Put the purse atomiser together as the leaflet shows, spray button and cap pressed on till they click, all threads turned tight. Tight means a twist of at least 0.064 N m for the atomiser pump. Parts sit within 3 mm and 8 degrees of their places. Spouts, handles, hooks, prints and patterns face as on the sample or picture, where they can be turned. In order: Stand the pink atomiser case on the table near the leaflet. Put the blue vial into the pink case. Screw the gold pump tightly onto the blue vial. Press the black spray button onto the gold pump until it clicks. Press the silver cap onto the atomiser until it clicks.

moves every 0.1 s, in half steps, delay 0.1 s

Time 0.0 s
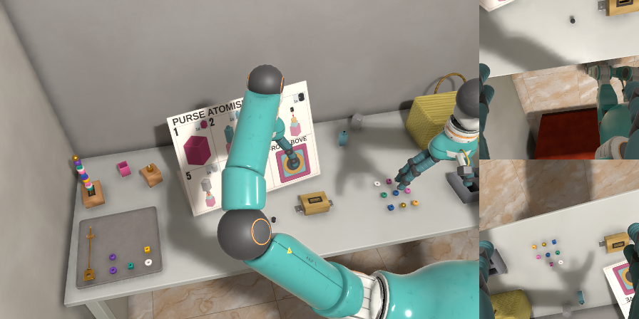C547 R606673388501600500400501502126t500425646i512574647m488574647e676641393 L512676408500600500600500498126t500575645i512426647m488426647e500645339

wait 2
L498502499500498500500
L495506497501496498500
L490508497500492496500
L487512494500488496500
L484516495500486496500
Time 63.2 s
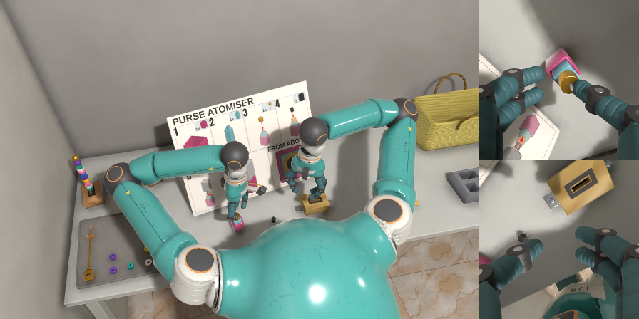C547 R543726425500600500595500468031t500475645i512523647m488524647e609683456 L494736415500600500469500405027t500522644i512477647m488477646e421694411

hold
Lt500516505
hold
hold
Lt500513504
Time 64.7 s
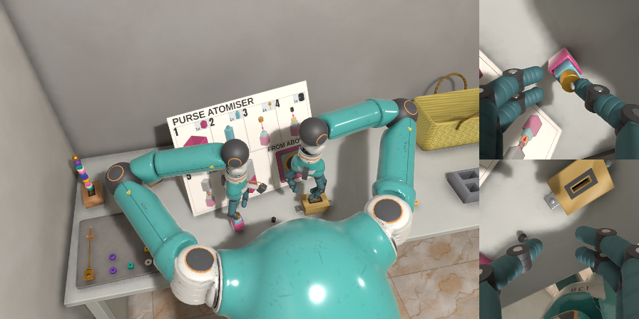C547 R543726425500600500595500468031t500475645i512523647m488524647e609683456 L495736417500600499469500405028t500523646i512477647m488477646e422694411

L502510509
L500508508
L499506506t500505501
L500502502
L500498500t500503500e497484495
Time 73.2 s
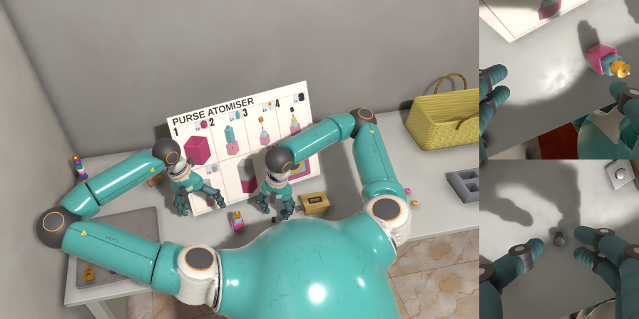C547 R522748422500600500595500468028t500477646i512522647m488522646e585696462 L470733417531595496595469490099t500559645i512443647m488442647e396684369

R498506500t500501500i500499500
R498518500t500505499i500496499m500498500
R500524500500498500500t500504500i500496500
R500526500t500502499i500498499m500499500
R500520500t500505498i500496499m500496499
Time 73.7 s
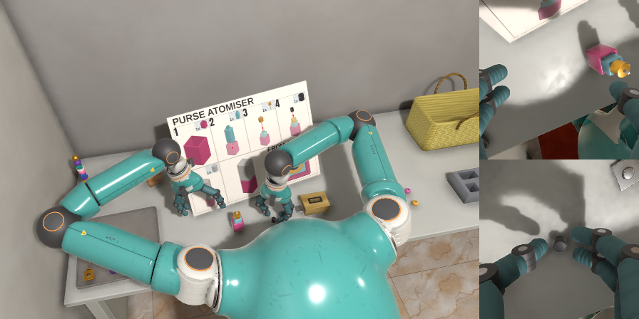C547 R522752422500600500595500469022t500480645i512519646m488521646e585698462 L470733417531595496595469490099t500559645i512443647m488442647e396684369

Rt500501500i500499500m500501500
Rt500503500i500498500m500498500
Rt500500501i500499501m500499501
Rt500503501i500496501m500490501 L498500500
Rt500503501
Rt500504500i500495500m500495500
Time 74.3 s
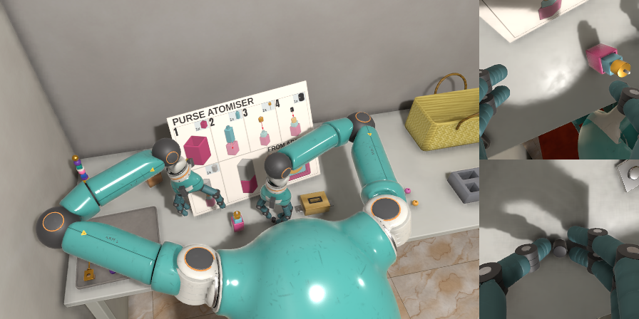C547 R522754422500600500595500469014t500484645i512515647m488515647e585700462 L470733417531595496595469490099t500559645i512443647m488442647e396684369

Rt500502499i500498499
Rt500504498i500496498m500497498
Rt500506498i500495498m500494498
Rm500494498
hold
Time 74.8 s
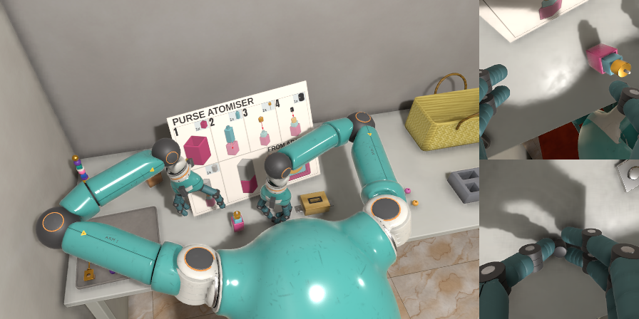C547 R522754422500600500595500469006t500488645i512509645m488512647e585700462 L469733417531595496595469490099t500559645i512443647m488442647e396684369

Rm500493498
Ri500499500
R498496500500502500500
R496478499500504500500i500499500
R490456498498512500500
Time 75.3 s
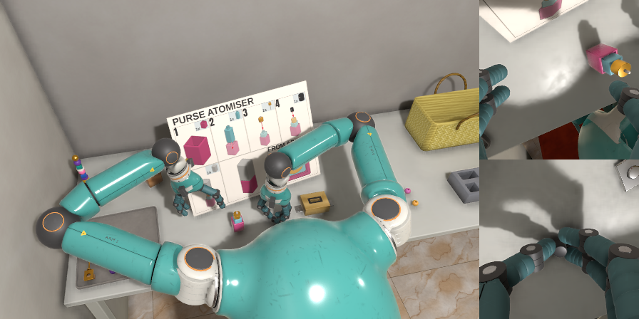C547 R522753422500600500595500468005t500488645i512507645m488512647e585700462 L469733417531595496595469490099t500559645i512443647m488442647e396684369

R475436494497530497500
R457422492497550497500
R443420489497558497500e445438489 L500500500
R436426485494560499500e441442482
R424448484494560499500m500492497e435458481
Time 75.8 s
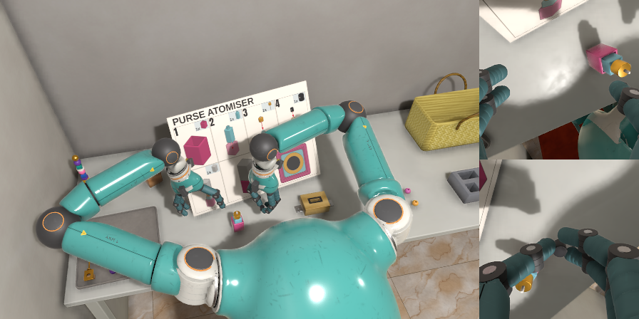C547 R511734419502600497575497434004t500488645i512507645m488512647e575687460 L470733417531595496595469490099t500559645i512443647m488442647e396684369

R418476483494556499500e435474481 L500500500500498500500
R435506487496544501500 L503498495500494500500
R461526491498530501500 L508498492502490500500
R482522496 L508498494502492500500
R496508499500504500500
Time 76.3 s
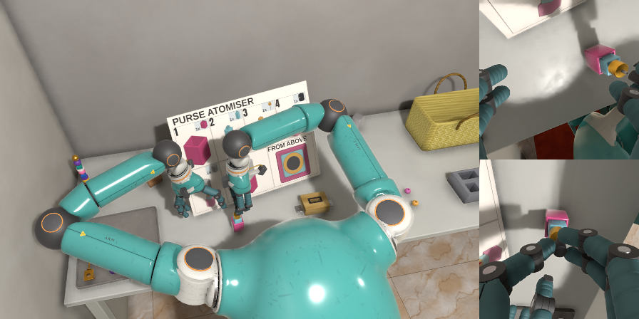C547 R495732416500600493543493410004t500488645i512507645m488512647e561682456 L471733416531595498595469494099t500559645i512443647m488442647e396684369

hold
hold
R500500500500496500500 L512500501
R500500500502494500500 L525500500
R502502500 L531502499
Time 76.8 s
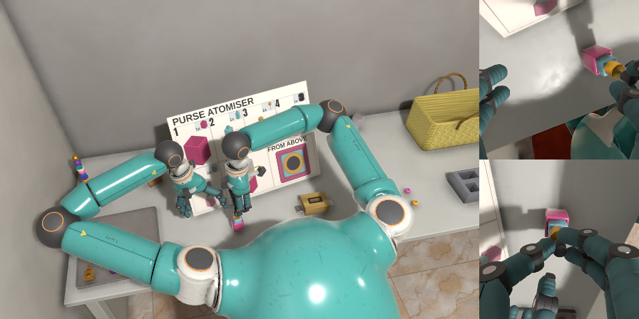C547 R495732416500600493544493410004t500488645i512507645m488512647e560683456 L472733416531595499595469495099t500559645i512443647m488442647e396684369

R502504500 L531502499
R500504500 L527502498
R500504500 L519502498
L511504498
R500502500 L506504499
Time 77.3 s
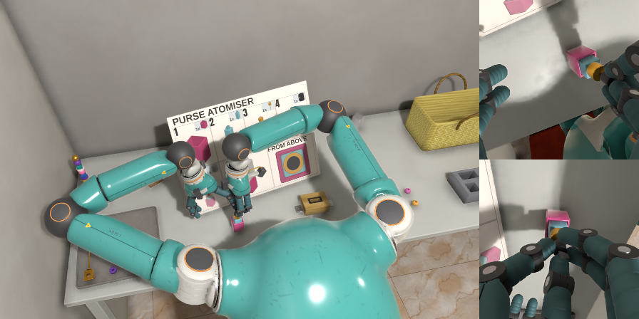C547 R495733416500600494545494411004t500488645i512507645m488512647e560683456 L479733415531595499595469495099t500559645i512443647m488442647e398685376

hold
hold
hold
L502504500e502494500
L502508500
R500502500 L500508500
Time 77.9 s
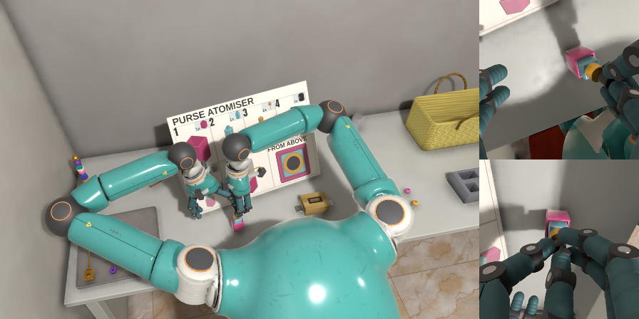C547 R495734416500600494545494411004t500488645i512507645m488512647e560683456 L480734415531595499595469495099t500559645i512443647m488442647e399684377

L498510500
L498512500
R500502500 L498512500
Lt500498501
hold
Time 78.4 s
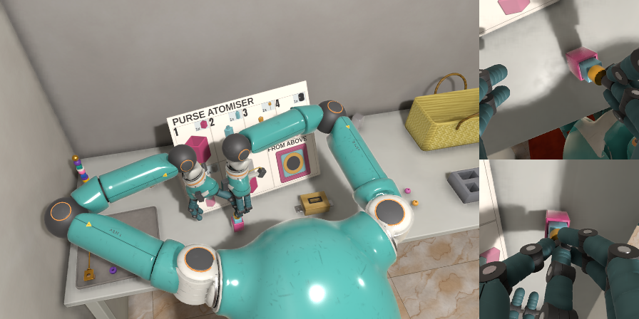C547 R495734416500600494545494411004t500488645i512507645m488512647e560683456 L480736415532595499595468495102t500561645i512443647m488442647e398685376

Lt500496502
hold
Lt500495502
R498502501 L498510500
L496514499t500494501
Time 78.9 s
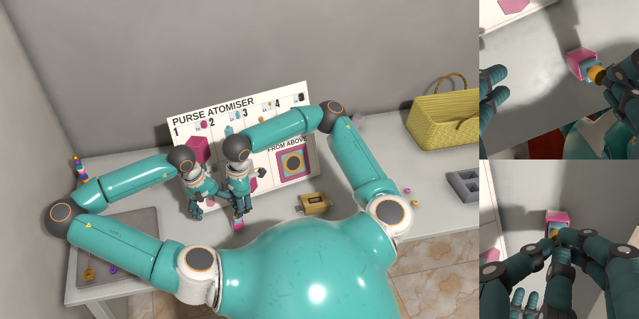C547 R495734416500600494545494411004t500488645i512507645m488512647e560683456 L480736415532595499595468495102t500562645i512443647m488442647e398685376

L494518499
R498502500 L497518497t500493501
L499516498t500491501
Lt500490502
R500500502 Lt500489502
